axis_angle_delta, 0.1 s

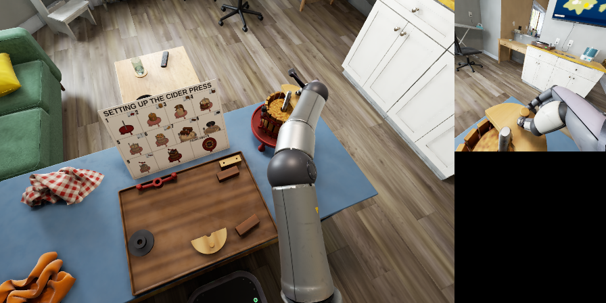R 660 -503 257, 57 10 -82, 20 -98 2, 6, tips 13 26 104, 13 51 105, 6 38 53, -9 36 46. Base. Camera 208 -47 850, 46 -18 -87, -36 -93 0

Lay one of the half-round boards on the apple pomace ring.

position: 0.0 0.3 -1.4; rotation: -0.31 0.23 0.92 0.1; gripper: 0.0; thumb: 0.2 1.2 -0.3; index: 0.2 -1.1 -0.3; middle: 0.0 0.0 0.0; ring: 0.0 0.0 0.0
base: 0.0 0.0 0.0
